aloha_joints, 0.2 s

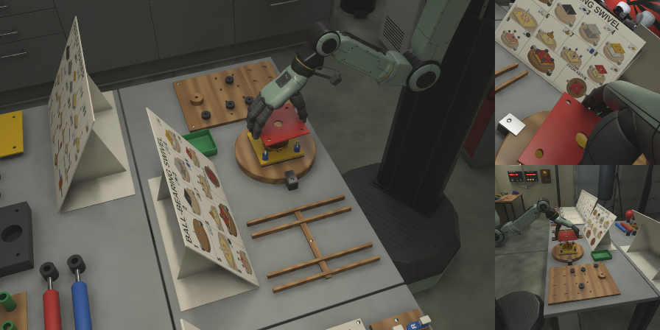R joints 33 0 124 7 -88 -5, 491 -216 118, 2 4 -100, 90 -43 0, 115, tips 20 -11 147, 28 133 144, 6 130 146, -16 132 143. Torso joints 710. Base. Camera 1275 382 1071, -49 -45 -75, -67 75 -2
[0.583, 0.007, 2.162, 0.117, -1.533, -0.088, 1.00, 0.020, -0.011, 0.147, 0.028, 0.133, 0.144, 0.006, 0.130, 0.146, -0.016, 0.132, 0.143, 0.710, 0.000, 0.000, 0.000]

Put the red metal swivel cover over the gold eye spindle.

[0.585, -0.008, 2.146, 0.076, -1.488, -0.047, 0.94, 0.017, 0.018, 0.149, 0.028, 0.112, 0.149, 0.005, 0.122, 0.147, -0.015, 0.124, 0.145, 0.710, 0.000, 0.000, 0.000]
